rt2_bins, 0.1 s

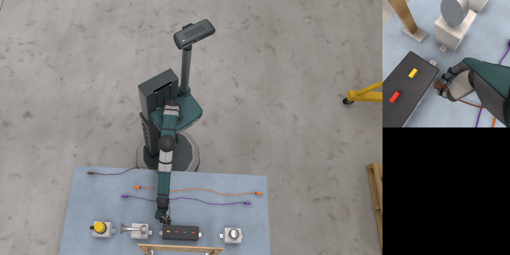R 571 -361 888, 57 31 -76, -42 -68 -60, 10, tips 14 30 124, 25 55 125, 5 54 125. Base. Camera 878 -536 3116, -31 27 -91, 56 83 5

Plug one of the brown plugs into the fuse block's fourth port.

0 128 128 128 128 128 128 255 128 127 129 128 128 128 128 128 128 128 128 128
